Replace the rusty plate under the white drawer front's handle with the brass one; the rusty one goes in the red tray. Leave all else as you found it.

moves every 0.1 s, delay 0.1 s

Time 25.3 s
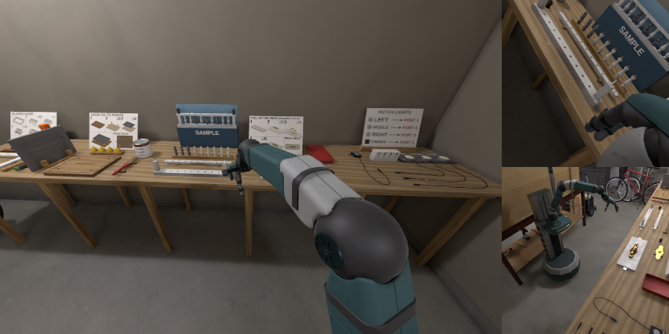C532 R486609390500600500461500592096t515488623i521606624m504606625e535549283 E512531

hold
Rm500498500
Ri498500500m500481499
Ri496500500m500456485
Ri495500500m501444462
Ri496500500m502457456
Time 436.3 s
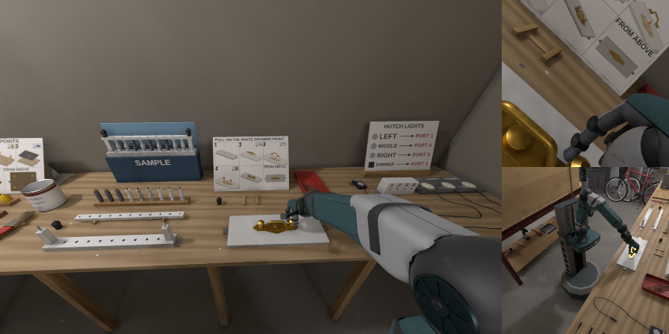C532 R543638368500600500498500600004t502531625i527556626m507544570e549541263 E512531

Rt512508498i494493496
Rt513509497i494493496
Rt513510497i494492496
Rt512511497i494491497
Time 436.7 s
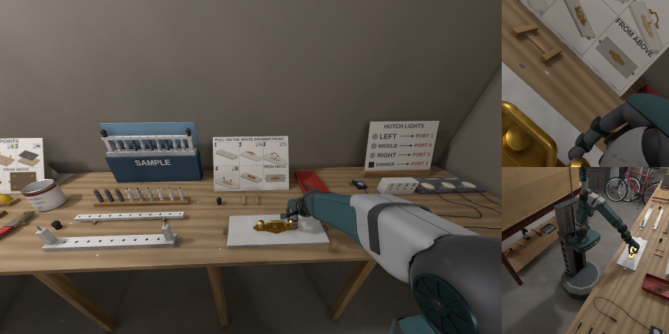C532 R543639368500600500498500600009t508528625i521560626m507544570e549541263 E512531

Rt511512497
hold
Rt504499500i498502500
Rt503496500i499505500
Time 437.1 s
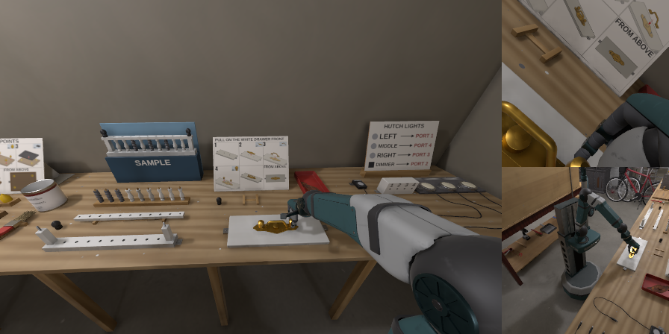C532 R543638368500600500498500600013t516526625i515564626m507544570e549541263 E512531

Rt501496500
Rt495497500i505503500
Rt487501500i511499500
Rt483506500i515494500
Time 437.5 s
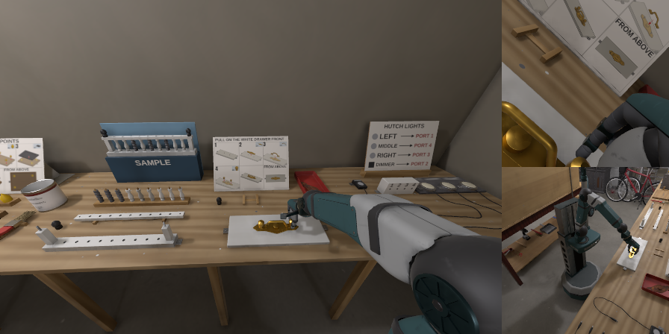C532 R543638368500600500498500600017t509523625i523566626m507544570e549541263 E512531

Rt487508499i512492499
Rt495510499i504491499
Rt504511499i497489498
Rt509512499i493488497
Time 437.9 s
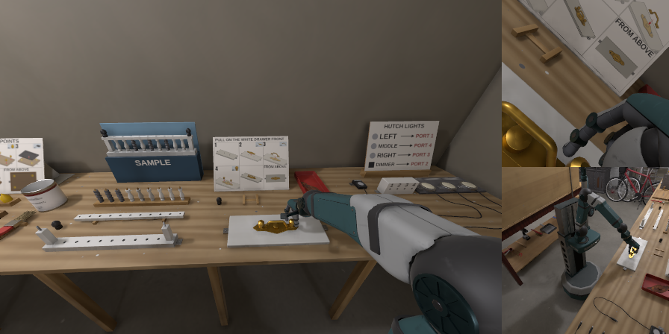C532 R543638368500600500498500600003t500532625i530557625m507544570e549541263 E512531

Rt511508500
Ri495493497
Rt511507499i495493497
Rt511508498i494494497
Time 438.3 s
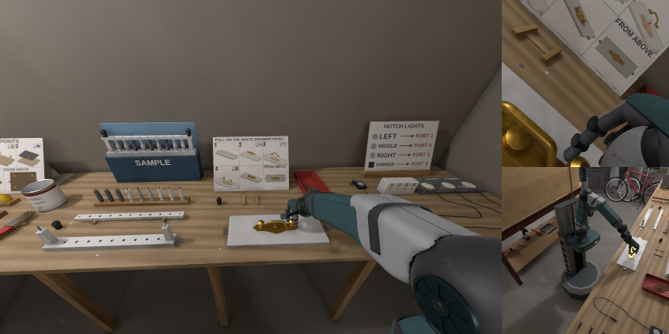C532 R543638368500600500498500600004t503531625i527557625m507544570e549541263 E512531

Rt512508497i493493496
Rt512509497i493493496
Rt512511497i494491497
Rt511512497i495490497
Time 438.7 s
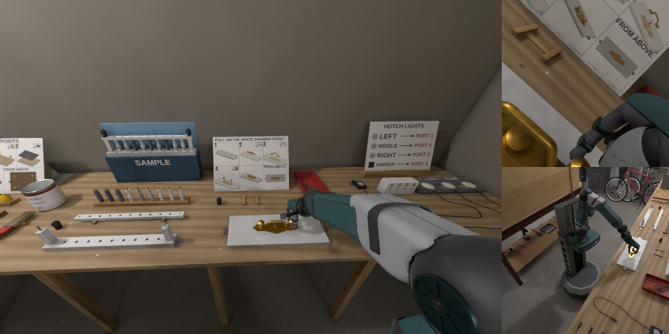C532 R543639368500600500498500600010t510527625i519561626m507544570e549541263 E512531

Rt510513497
Rt505500500i498501500
Rt503497500i499504500
Rt502496500i500505500
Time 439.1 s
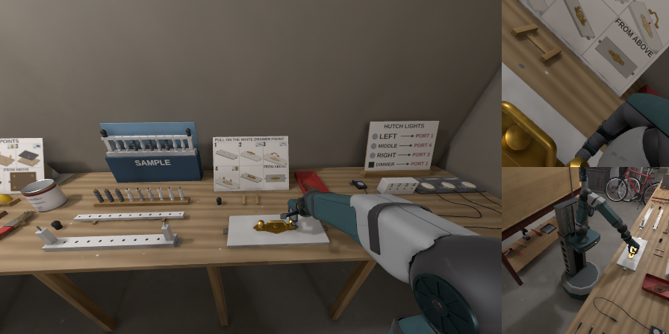C532 R543638368500600500498500600013t516526625i515564626m507544570e549541263 E512531

Rt497497499i502503499
Rt490499500i509500500
Rt484504500i514496500
Rt485507500i515493500
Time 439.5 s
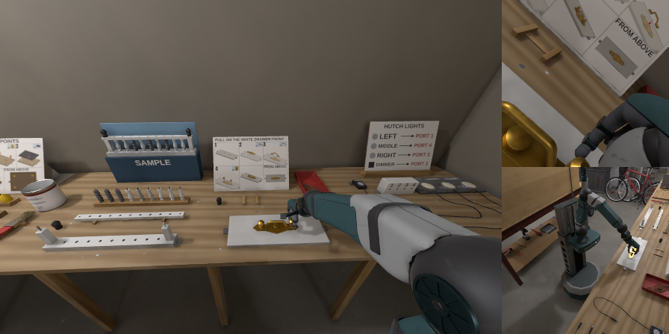C532 R543638368500600500498500600016t508524625i523566626m507544570e549541263 E512531

Rt492509499i508492499
Rt501511499i500490498
Rt508512499i494488497
Rt509512499i493488497
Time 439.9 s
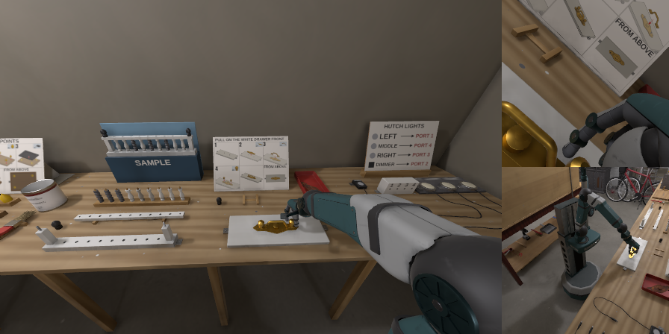C532 R543638368500600500498500600002t501532625i529555625m507544570e549541263 E512531

Rt510507500i494493498
Rt511507499
Ri494494497
Rt512508498i494493497
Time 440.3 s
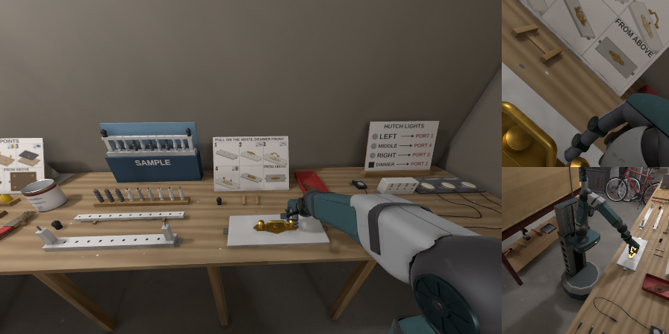C532 R543638368500600500498500600006t504530625i525558626m507544570e549541263 E512531

Rt513509497i494493496
Rt513510497i494492496
Rt512512497i494491497
Rt510513497i496490497
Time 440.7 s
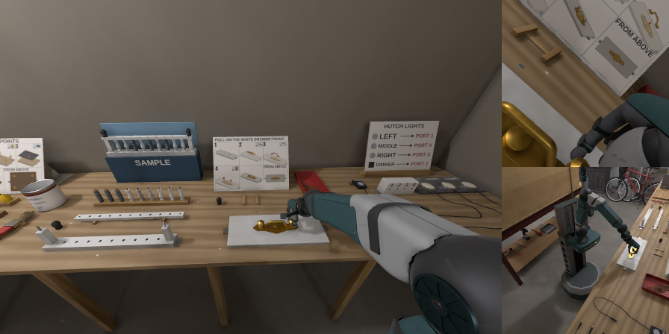C532 R543638368500600500498500600011t512527625i519562626m507544570e549541263 E512531

hold
Rt503498500i499502500
Rt502495499i499505500
Rt500496500i500505500
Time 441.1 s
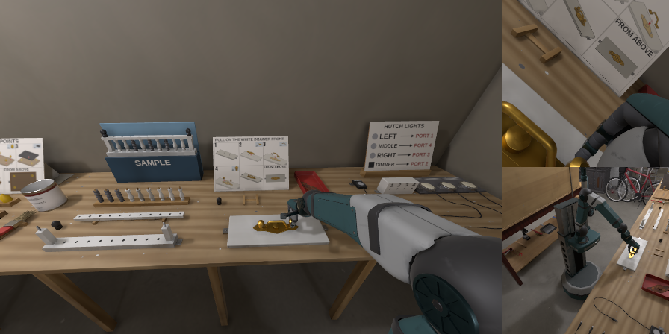C532 R543638368500600500498500600014t516525625i515564626m507544570e549541263 E512531

Rt493498500i506502500
Rt486502500i512498500
Rt483507500i515494500
Rt488508499i511492499
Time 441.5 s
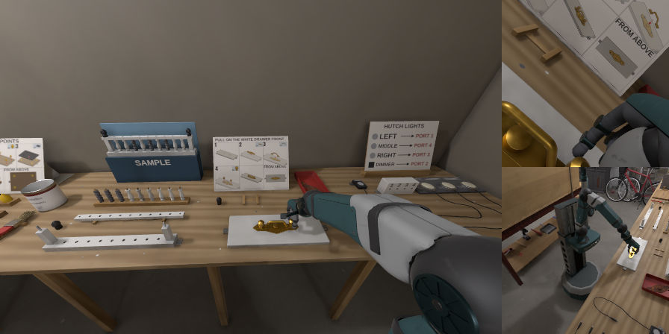C532 R543638368500600500498500600014t504525625i526565626m507544570e549541263 E512531

Rt497510500i503491499
Rt506512499i496489498
Rt510512499i493488497
Rt511508500i495492498
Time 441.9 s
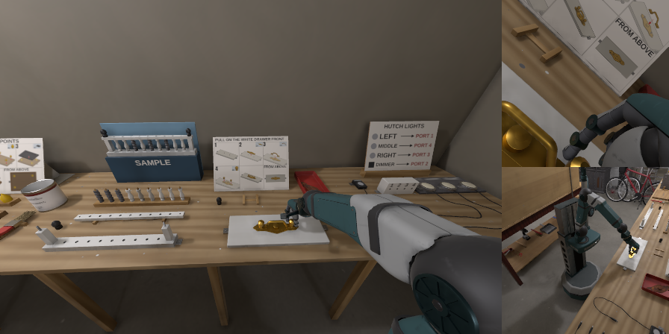C532 R543638368500600500498500600002t501533625i529556625m507544570e549541263 E512531

Rt511507499i495493497
Rt511507499i494493497
Rt512508498
Rt512509497i493493496
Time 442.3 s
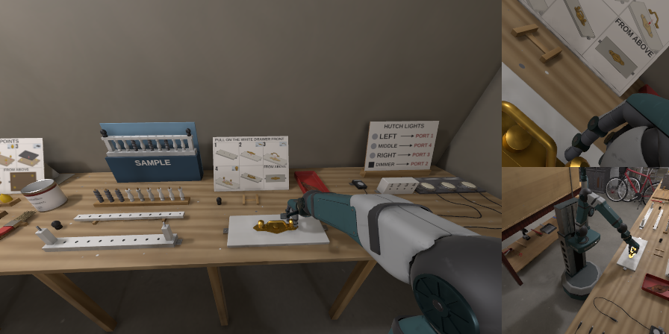C532 R543638368500600500498500600006t504530625i525558626m507544570e549541263 E512531

Rt513510497i494492496
Rt513511497i494491496
Ri496490497
Rt509513497
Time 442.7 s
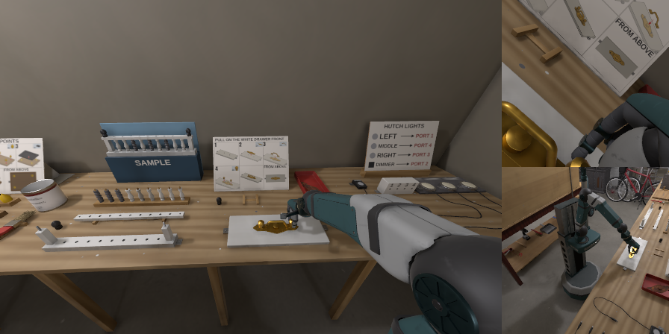C532 R543639368500600500498500600011t512527625i518562626m507544570e549541263 E512531

Rt504500499i497502500
Rt503496500i498504500
Ri499505500
Rt496497500i503503500
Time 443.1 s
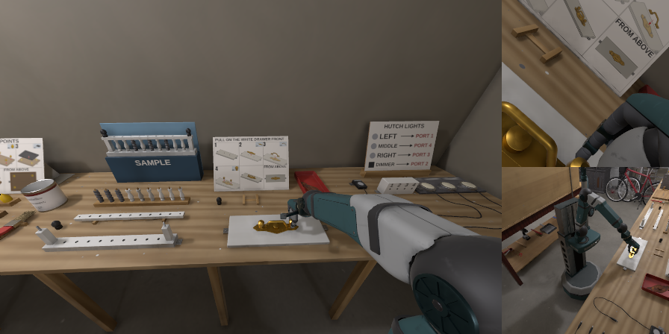C532 R543638368500600500498500600015t517524625i515566626m507544570e549541263 E512531

Rt489500500i510500500
Rt484505500i515495500
Rt485507500i514493500
Rt493509499i506491499
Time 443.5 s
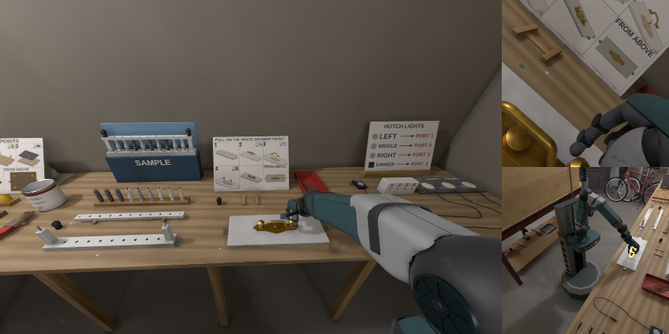C532 R543638368500600500498500600012t502526625i529563626m507544570e549541263 E512531

Rt503511499i498489498
Rt509513499i493487497
Rt511508500
Ri495493497
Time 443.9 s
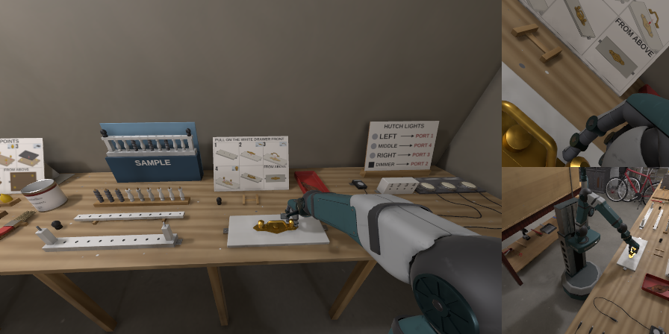C532 R543638368500600500498500600002t501532625i528555626m507544570e549541263 E512531

Rt511507499i495494497
Rt512508498i494494496
Rt512508497i493493496
Rt512509497i493493496
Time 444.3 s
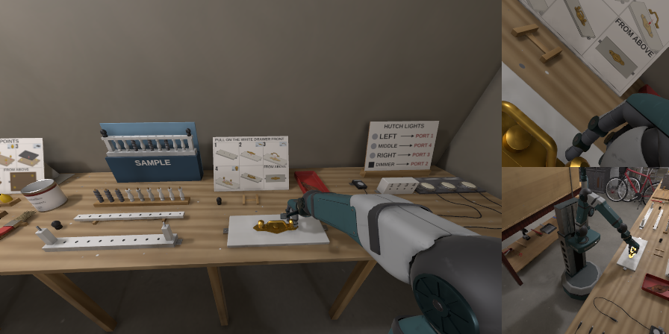C532 R543639368500600500498500600007t505529625i524559626m507544570e549541263 E512531

Rt513510497i494491497
Ri495490497
Rt510513497
Rt505500500i497501500
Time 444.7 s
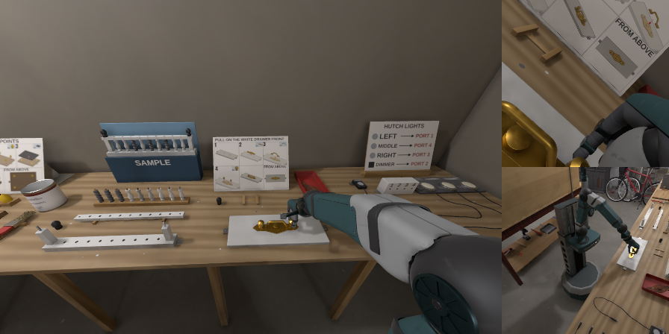C532 R543639368500600500498500600011t514527625i516562626m507544570e549541263 E512531

Rt504498500i499503500
Rt502496500i499505500
Rt499497499i501503499
Rt491499500i507501500
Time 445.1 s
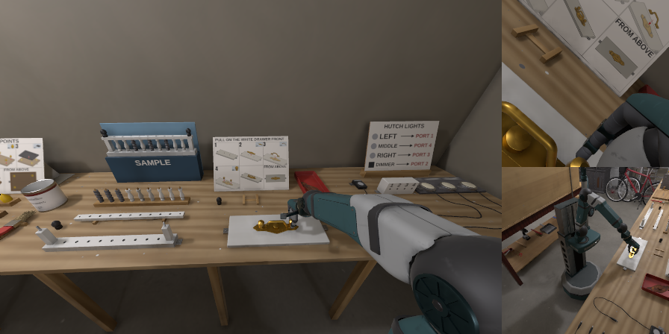C532 R543638368500600500498500600017t516523625i516567626m507544570e549541263 E512531

Rt485503500i513497500
Rt484507500i515493500
Rt490508500i510492500
Rt499510500i501491499
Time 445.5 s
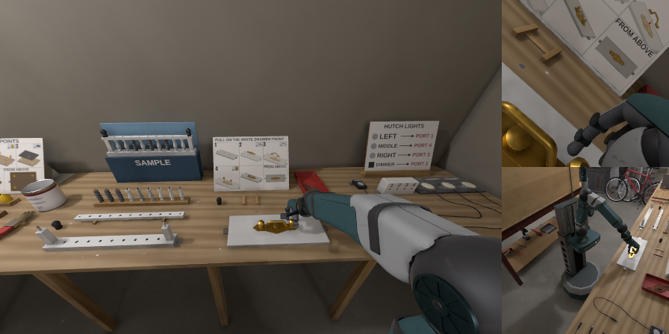C532 R543638368500600500498500600009t500528625i531561626m507544570e549541263 E512531

Rt507512499i495488497
Rt510512498i493488496
Rt511508499i495492497
Ri495493497
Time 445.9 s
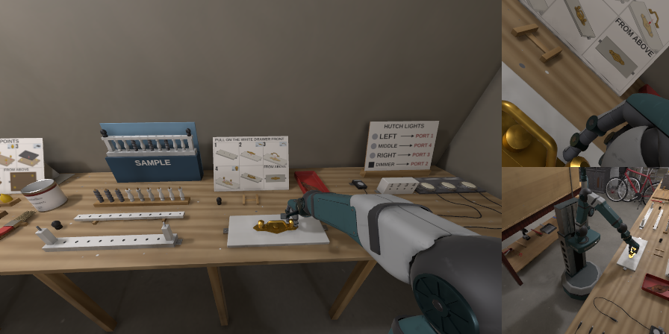C532 R543639368500600500498500600002t502532625i528556625m507544570e549541263 E512531

Rt511507499i494494497
Rt512508498i494494497
Rt513509498i494493497
Rt513510497i494492497
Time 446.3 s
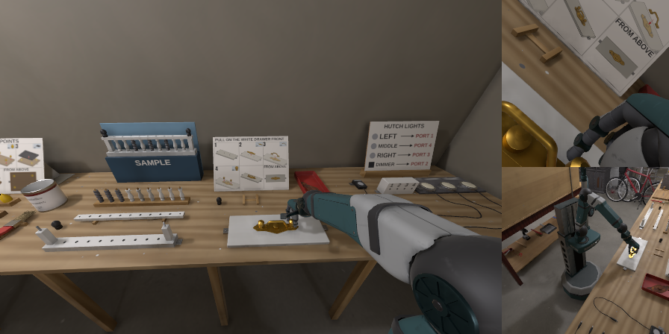C532 R543639368500600500498500600008t506529625i524559626m507544570e549541263 E512531

Rt512511497i494491497
Rt511512496
Rt510513496
Rt505499500i498502500
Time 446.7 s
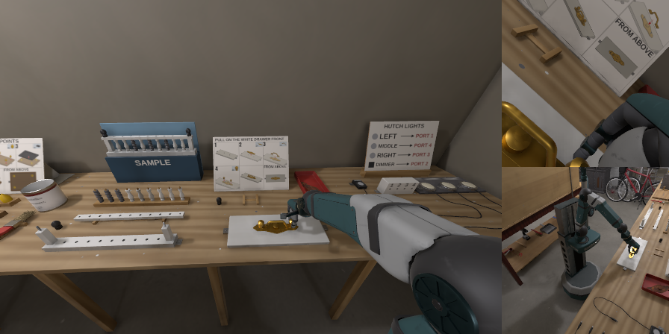C532 R543639368500600500498500600011t514527625i517562626m507544570e549541263 E512531

Rt503496500i498505500
Rt501496500
Rt494497500i504503500
Rt487501500i511499500
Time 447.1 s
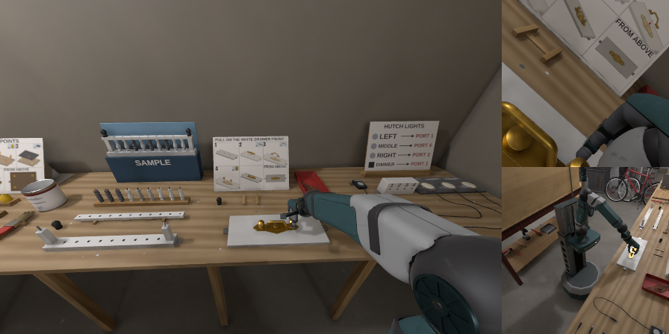C532 R543638368500600500498500600017t516523625i516566626m507544570e549541263 E512531

Rt483506500i515495500
Rt487509499i512492499
Rt496510500i505491499
Rt504511499i497489498
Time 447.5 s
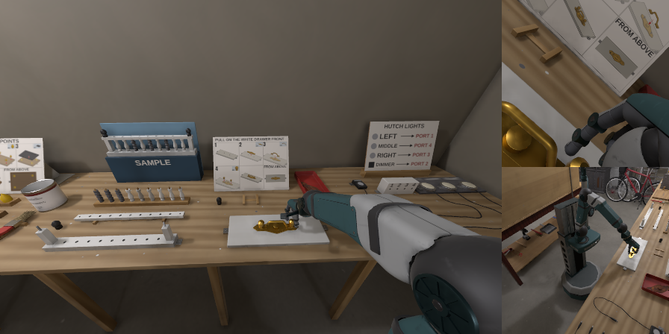C532 R543638368500600500498500600006t499530625i531560626m507544570e549541263 E512531

Rt509512499i493488497
Rt511508499
Ri495493497
Rt511507499i495493497
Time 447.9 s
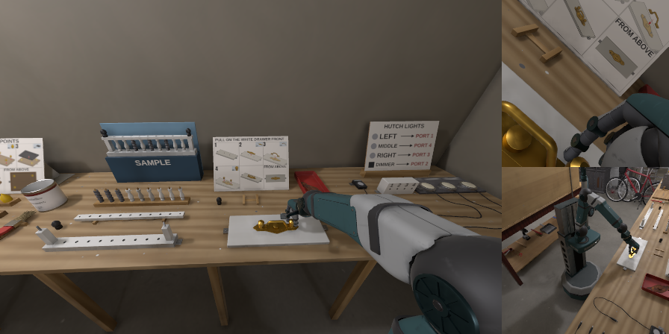C532 R543638368500600500498500600003t502532625i527556626m507544570e549541263 E512531

Rt511508499i494493497
Rt512508498i494493497
Rt513509497i494492496
Rt512511497i494491496
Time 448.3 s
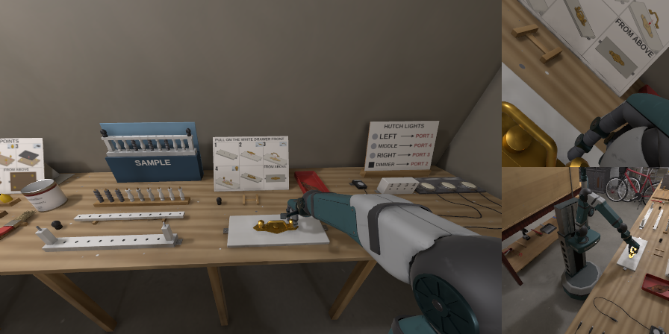C532 R543638368500600500498500600009t508528625i522560626m507544570e549541263 E512531

Rt511512496i495490496
Rt510513497
Rt505500499i498501500
Rt503497500i499504500
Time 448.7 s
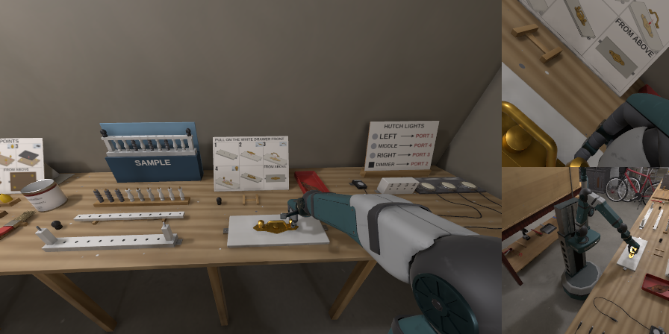C532 R543639368500600500498500600012t515527625i515563626m507544570e549541263 E512531

Rt502496500i499505500
Rt497497500i502503500
Rt490499500i509500500
Rt484504500i514496500
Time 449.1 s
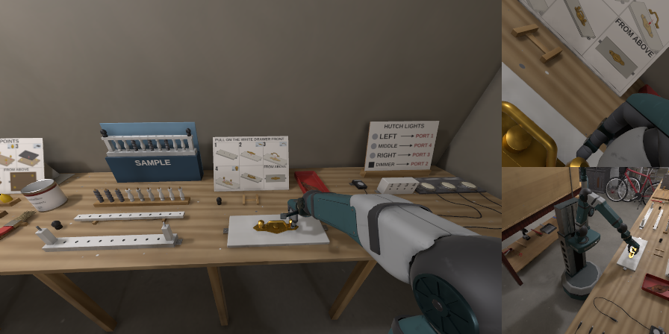C532 R543638368500600500498500600017t514523625i518567626m507544570e549541263 E512531

Rt484507500i514493500
Rt492509500i508492500
Rt501511499i500490498
Rt508512499i494488497
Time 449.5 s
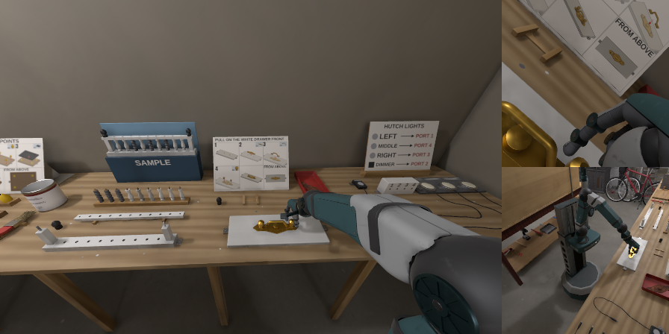C532 R543638368500600500498500600005t500531625i531558626m507544570e549541263 E512531

Rt510512498i493488496
Rt511507500i495493498
Rt511507499i495493497
Rt511507499i494494497
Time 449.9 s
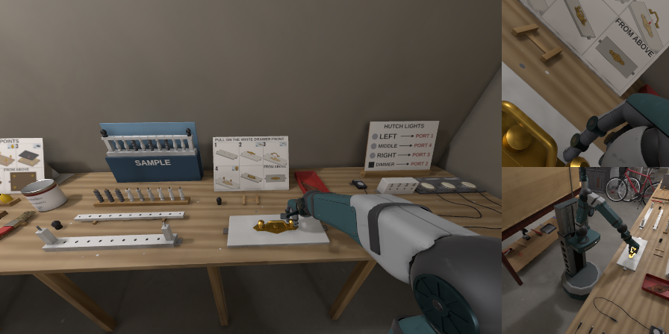C532 R543638368500600500498500600004t503531625i528556626m507544570e549541263 E512531

Rt512508498i494493497
Rt512509497i493493496
Rt513510497i494492497
Rt512511497i494491497
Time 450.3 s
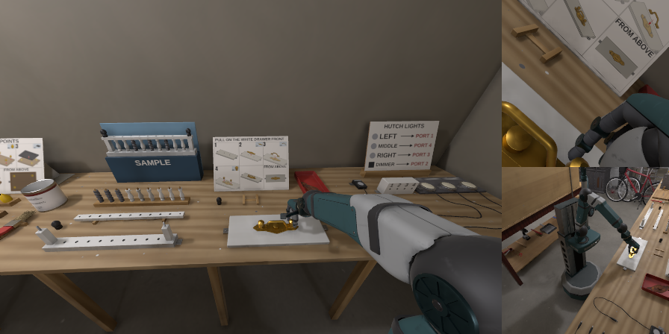C532 R543639368500600500498500600010t509528625i521561626m507544570e549541263 E512531

Rt510513497
Rt508513497
Rt503498500i498502500
Rt503496499i499505499
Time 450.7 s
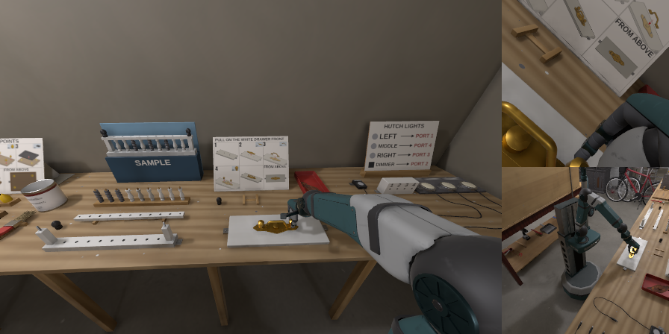C532 R543638368500600500498500600012t515527625i516563626m507544570e549541263 E512531

Rt500496499
Rt493498500i506502500
Rt486502500i512498500
Rt484506500i516494500
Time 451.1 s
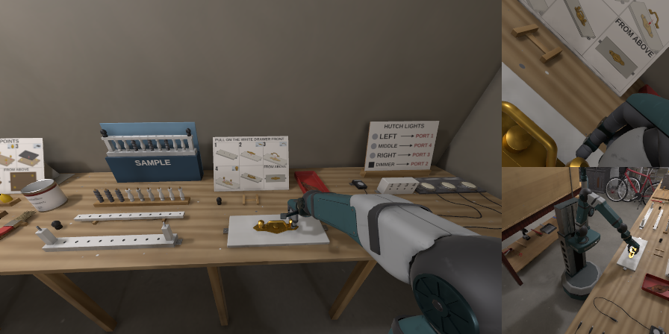C532 R543638368500600500498500600017t510523625i521566626m507544570e549541263 E512531

Rt489508500i511492500
Rt497510500i503491499
Rt505512500i495489498
Rt509512499i492488497
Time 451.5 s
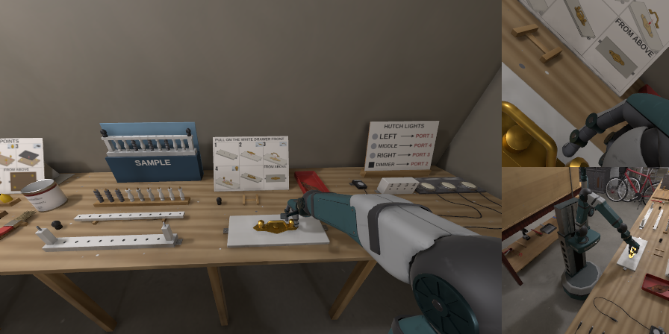C532 R543638368500600500498500600003t500532625i529556625m507544570e549541263 E512531

Rt511508500i495492498
Rt511507499i496493497
Ri495493497
Rt512508498i494493497
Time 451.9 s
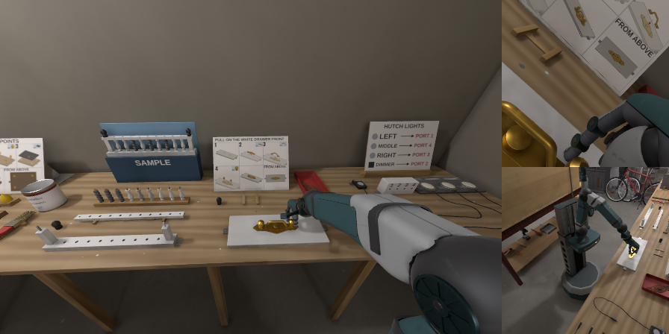C532 R543638368500600500498500600004t503531625i527557626m507544570e549541263 E512531

Rt512509497i493493496
Rt513510497i494492496
Rt512511496i494491496
Rt511512497
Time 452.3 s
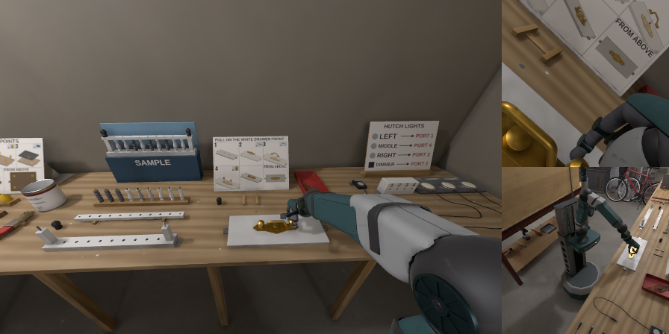C532 R543639368500600500498500600010t510527625i519561626m507544570e549541263 E512531

Rt510513497
Rt505500500i498502500
Rt503497499i498505500
Rt502496499
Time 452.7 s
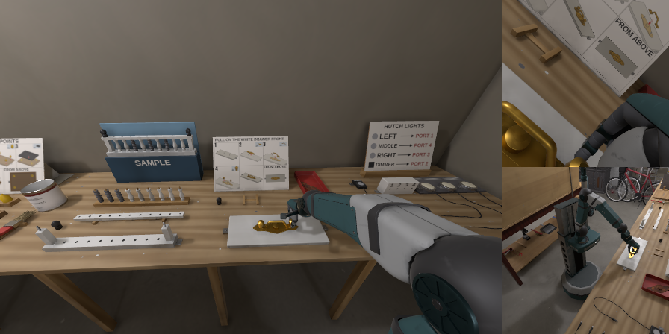C532 R543638368500600500498500600014t516526625i515564626m507544570e549541263 E512531

Rt496497500i503503500
Rt489500500i510500500
Rt484505500i515495500
Rt486508500i514493500
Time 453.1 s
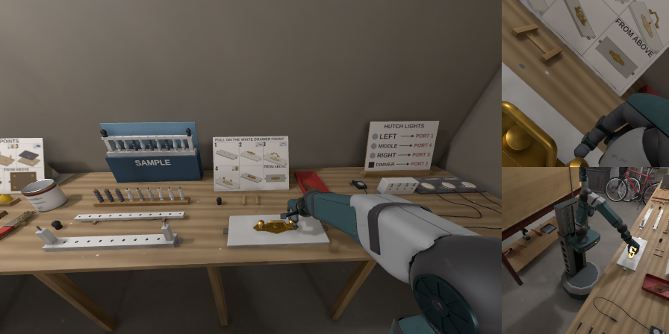C532 R543638368500600500498500600016t507524625i524566626m507544570e549541263 E512531

Rt493509500i506491499
Rt503511500i498490498
Rt509512499i493488497
Rt511508500
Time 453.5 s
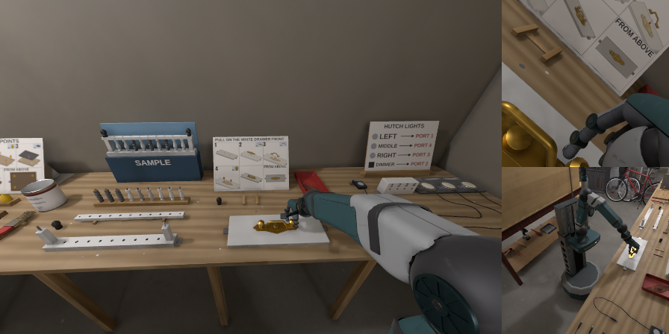C532 R543638368500600500498500600002t501532625i529556625m507544570e549541263 E512531

Ri495493498
Rt511507499i495493497
Rt511508498i494493497
Rt512508498i494493497
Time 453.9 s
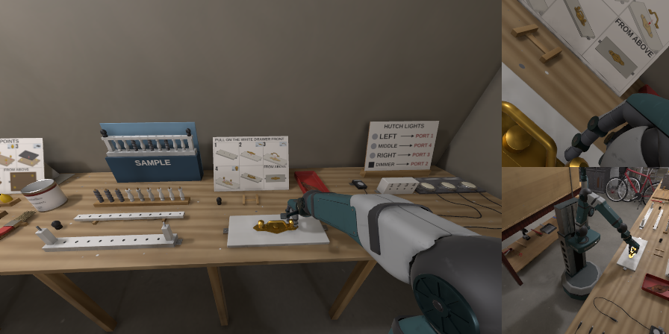C532 R543638368500600500498500600006t504530625i526558626m507544570e549541263 E512531

Rt513509497i494493496
Rt513511497i494492496
Rt512512496i495491496
Rt510513497
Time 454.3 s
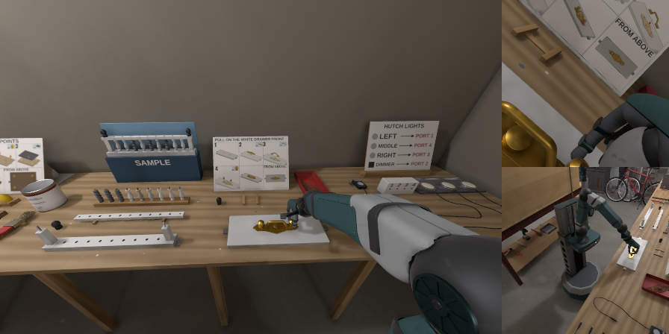C532 R543639368500600500498500600011t511527625i518562626m507544570e549541263 E512531

Rt505512497i499489497
Rt504507498i500494498
Rt503499499i499502500
Rt503495500i499505500
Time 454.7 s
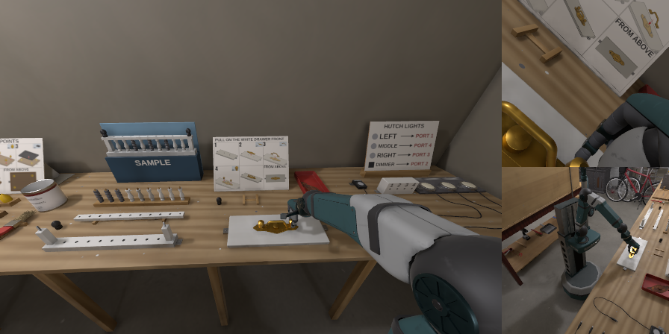C532 R543639368500600500498500600012t515526625i516563625m507544570e549541263 E512531

hold
Rt500497500
hold
Rt499500500
hold
Rt499501500i500502500m500500502
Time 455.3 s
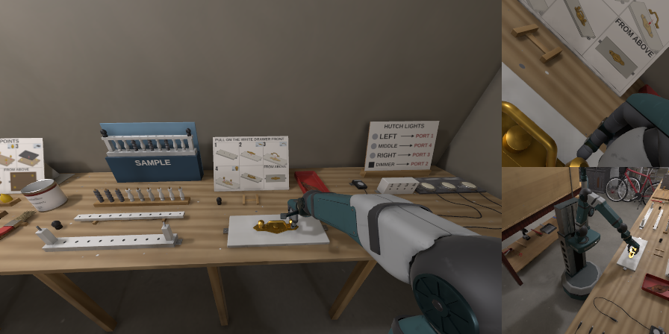C532 R543638368500600500498500600018t516523625i515568626m507544571e549541263 E512531

Rt499502500m500499503
Rt499503500i500497500m499500504
Rt499506500i500494500
hold
Rt500505500i500494500
